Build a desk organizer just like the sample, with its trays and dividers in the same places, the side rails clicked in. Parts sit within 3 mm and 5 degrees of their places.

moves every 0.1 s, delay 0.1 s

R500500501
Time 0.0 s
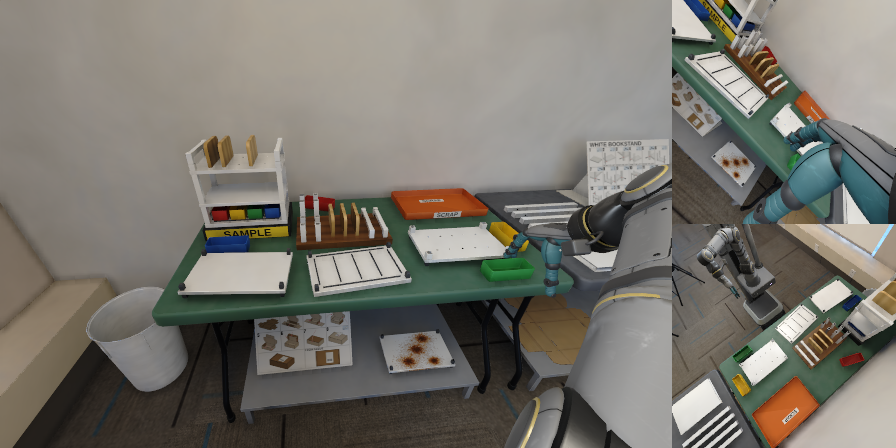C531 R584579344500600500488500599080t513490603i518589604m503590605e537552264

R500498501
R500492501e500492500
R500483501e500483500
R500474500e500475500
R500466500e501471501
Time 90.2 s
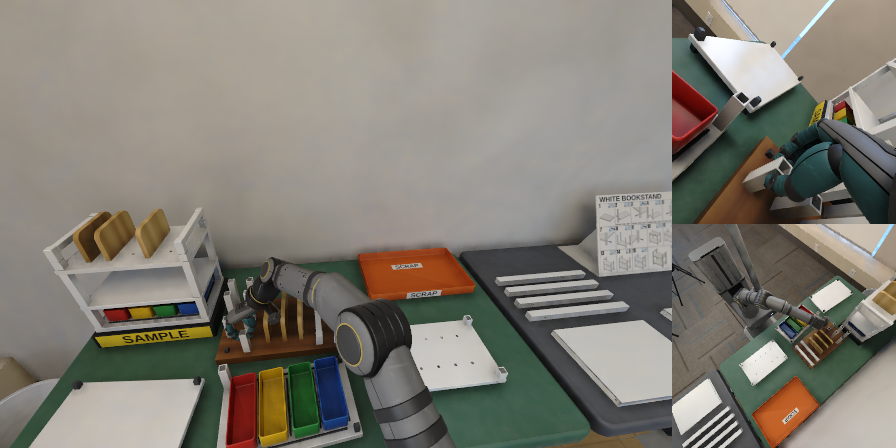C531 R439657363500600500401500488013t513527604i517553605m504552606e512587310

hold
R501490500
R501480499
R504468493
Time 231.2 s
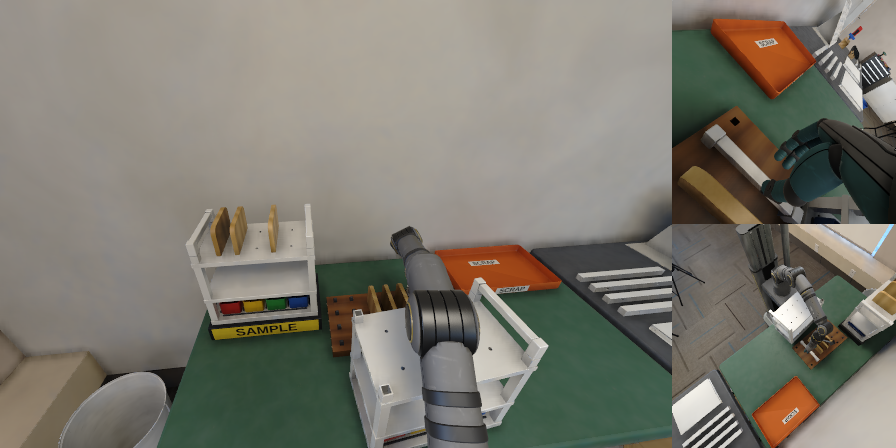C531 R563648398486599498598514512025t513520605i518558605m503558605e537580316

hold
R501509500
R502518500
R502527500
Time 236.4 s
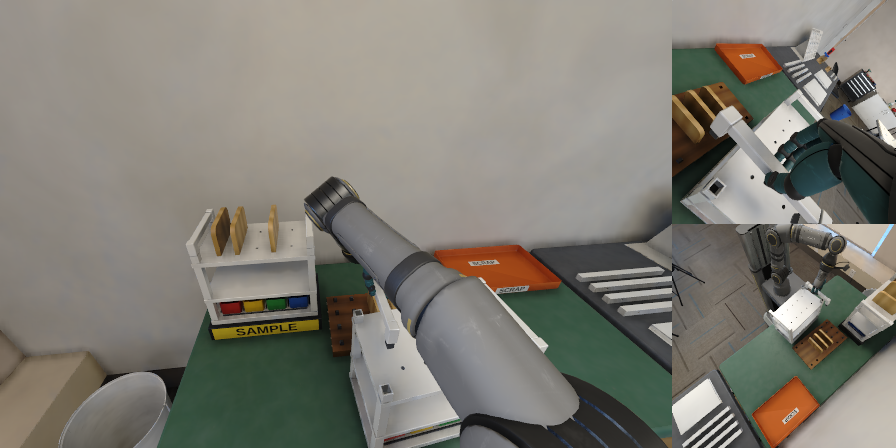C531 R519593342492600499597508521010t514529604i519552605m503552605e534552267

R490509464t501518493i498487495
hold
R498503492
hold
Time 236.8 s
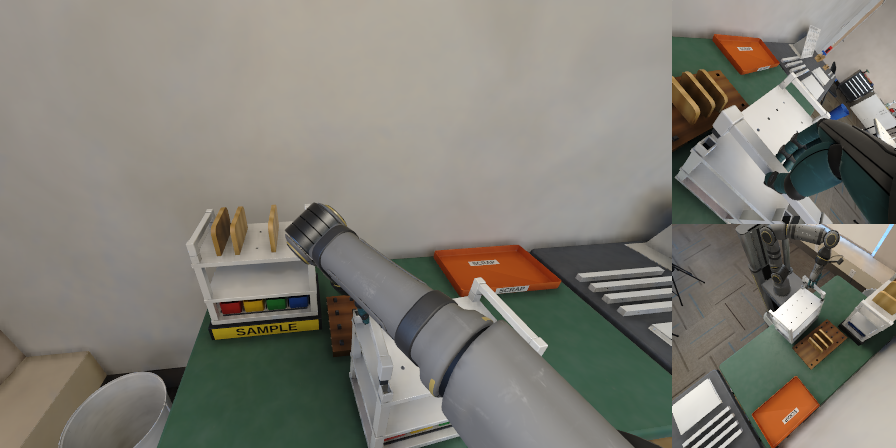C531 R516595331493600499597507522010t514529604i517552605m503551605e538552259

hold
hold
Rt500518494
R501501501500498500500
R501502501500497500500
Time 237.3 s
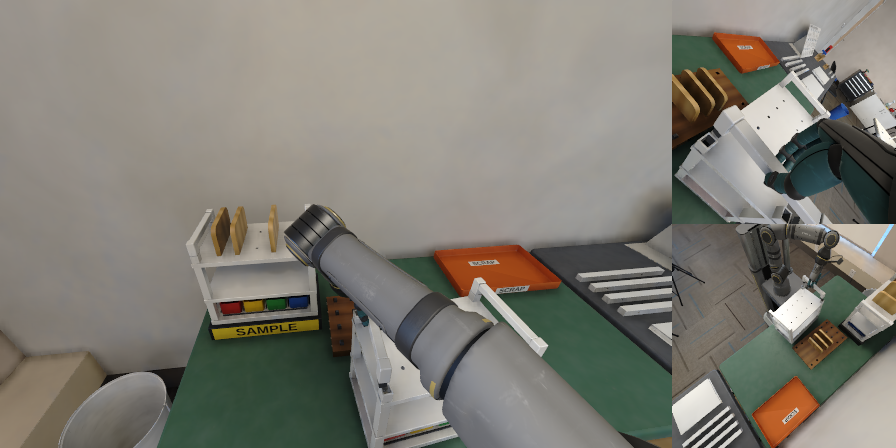C531 R516596331493600498597507521010t514528605i517552605m503551605e538552258

R501503501500496500500
R501503501500496500500
R501503501500495500500
R501503501500495500500e499501494
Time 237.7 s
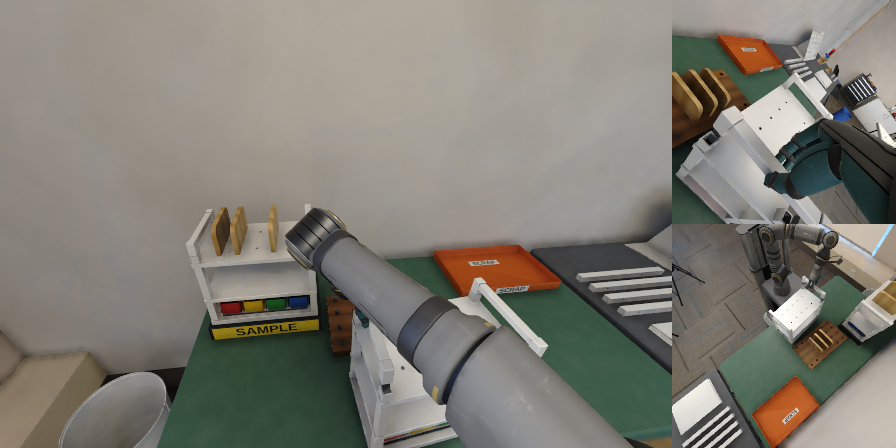C531 R516597331494600498597507525010t514528605i517552605m503551605e539552258

R501504501500495500500
R501504501500495500500t499518493
R501505501
R501506501500496500500
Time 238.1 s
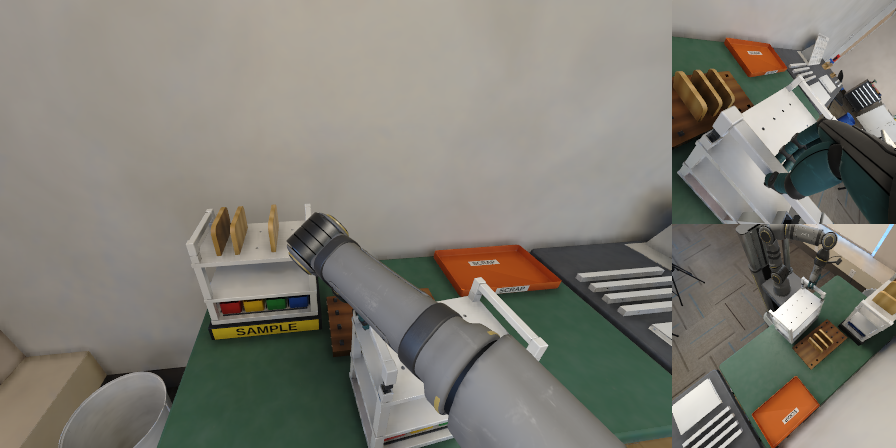C531 R516598331494600498595507530010t513528605i517552605m503551605e539552256

R501507501
R500508501
R500508501
R500508501
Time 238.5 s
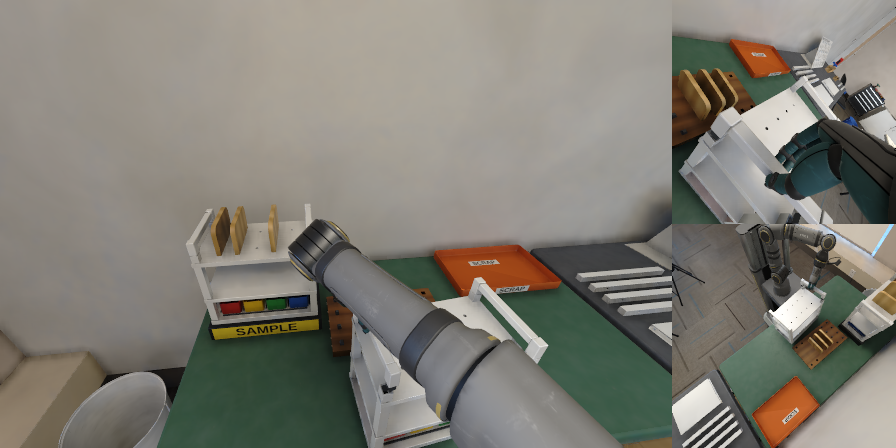C531 R516600331494600498594507533010t513528605i517552605m503551605e539553256

R501509500
R500500501
hold
R500499501
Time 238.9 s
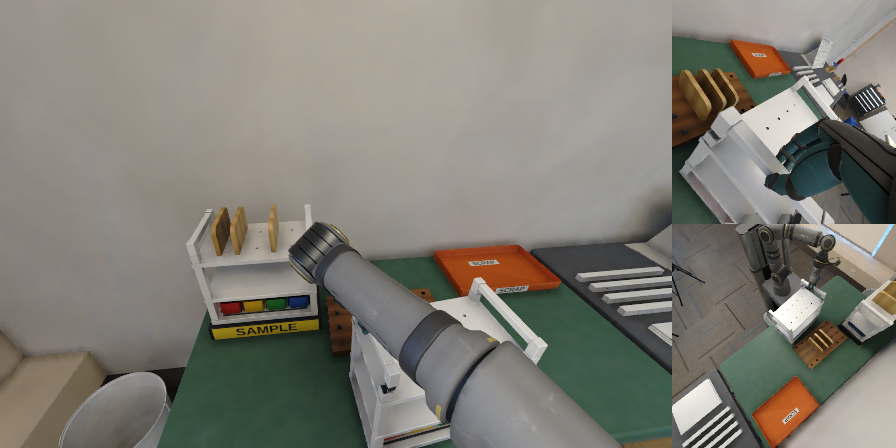C531 R516600331494600498594507533010t513528605i517551605m503551605e539553256

hold
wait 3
R501497500500500501500
R501493500
R501490501
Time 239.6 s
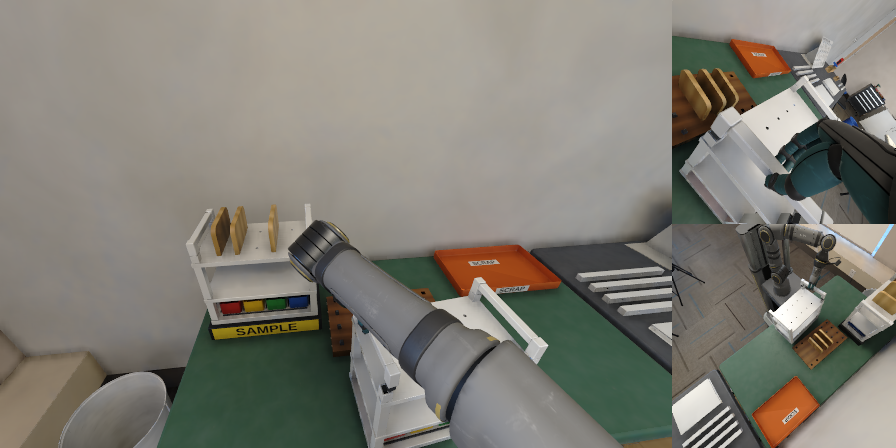C531 R516600331494600498594507533010t513528605i517551605m503551605e539553255

R501489501
hold
hold
hold
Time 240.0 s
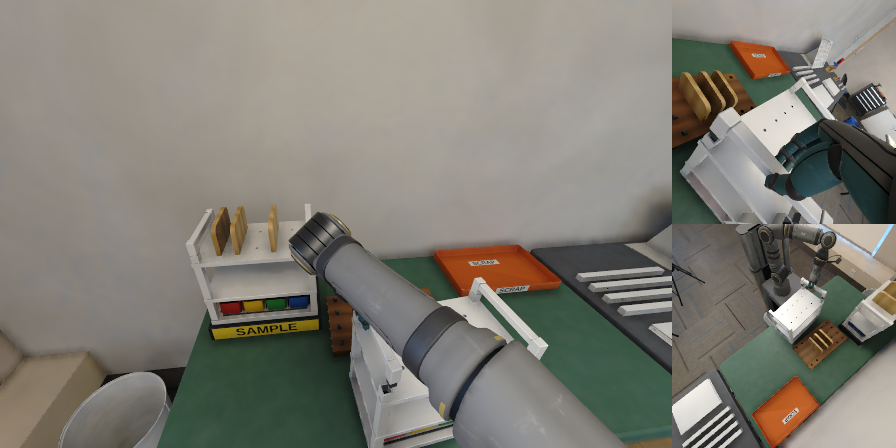C531 R516597331493600498594507533010t512528605i517551605m503551605e539553255

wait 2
R500500501500501501500
R501500501500502501500
R501501502499504501500i501489496m500494497
R501502502499505501500
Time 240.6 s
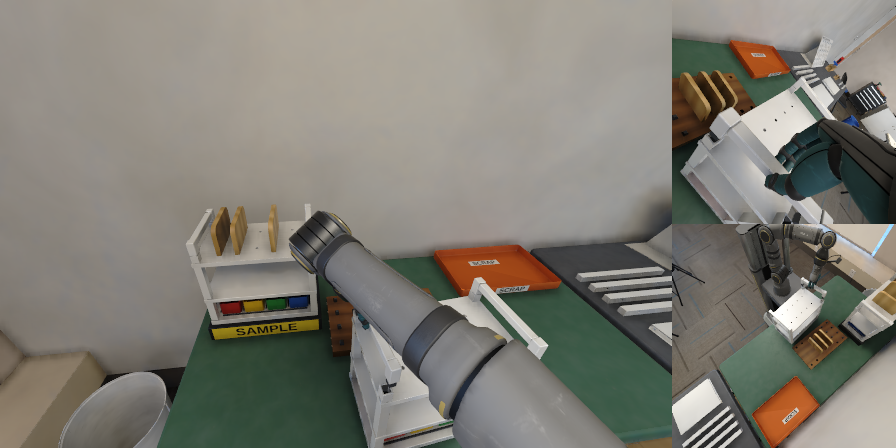C531 R516597331492600498594508532010t512528605i517551605m503551605e539553255

R501503502499505501500
R501505502499505501500
R501506502499504501500
R501507502
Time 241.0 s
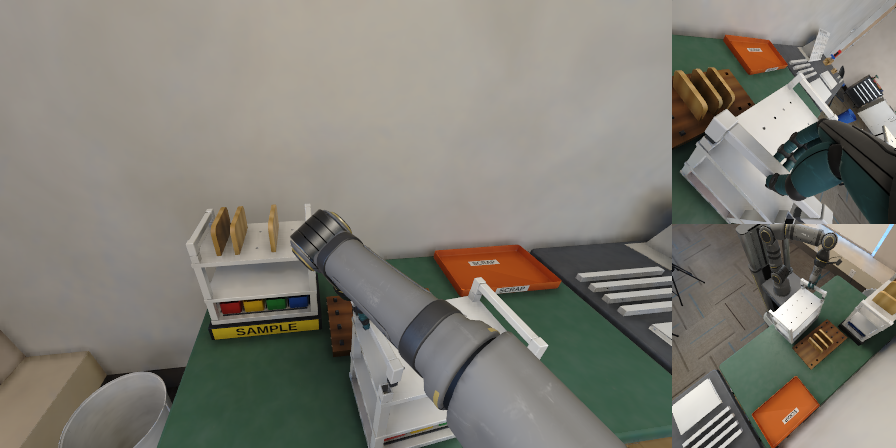C531 R516598331491600497596509527011t512528605i519551605m503552605e538552257

R500507501
R500508501
R500508500
R501508501t502519493m501492497
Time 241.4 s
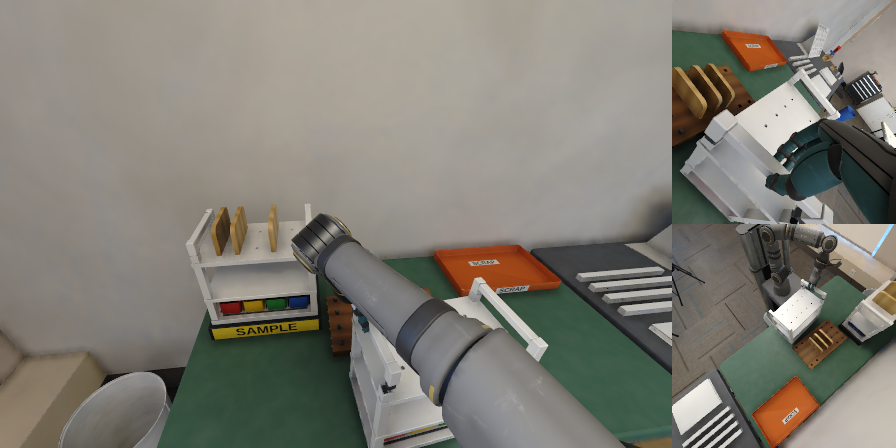C531 R516600331491600497596510525011t512528605i519551605m503552605e538552257

R501510501
R501499501
R500499501
hold
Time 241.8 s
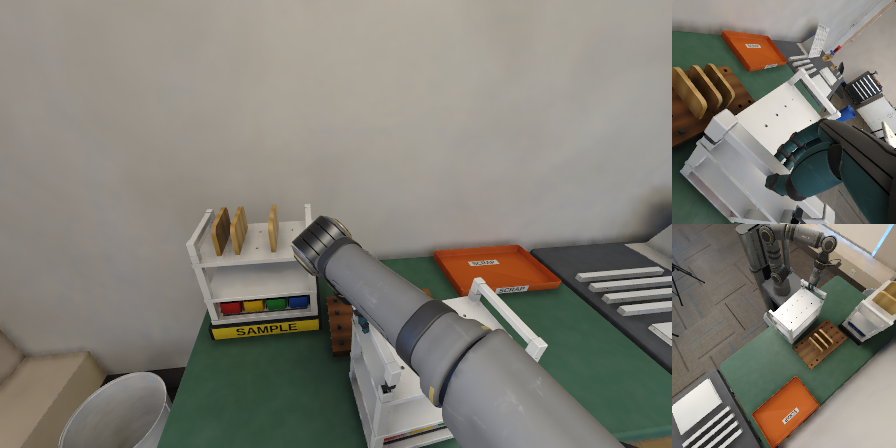C531 R516600332491600497596510525010t512528605i519550604m503551605e538552257

hold
Rt503519493
hold
R500498501
R501495501
R501492501499500500500
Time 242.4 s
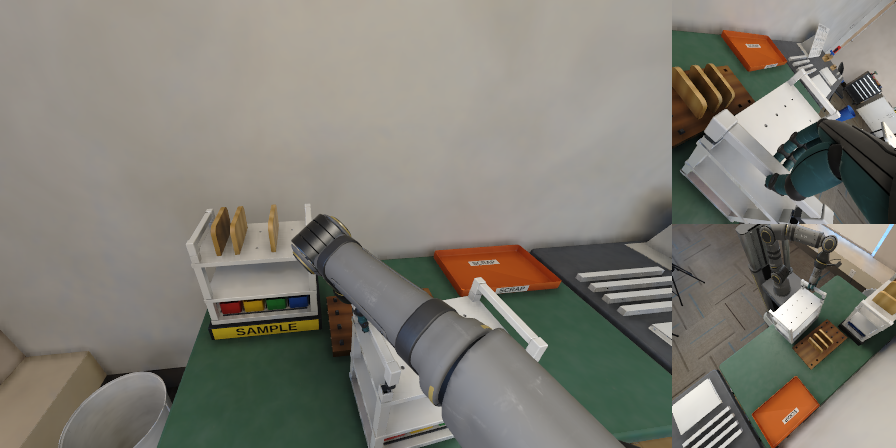C531 R516600331491600497596510525011t512528605i519551605m503552605e538552257

R501490501
R501490501
hold
hold
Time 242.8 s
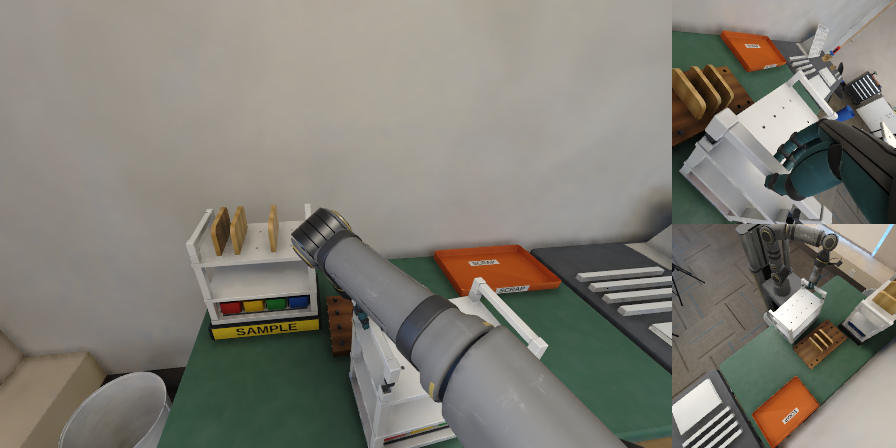C531 R516598331491600496596510525011t513528605i519551605m503551605e538552258

Rt503520492
hold
R500500500
hold
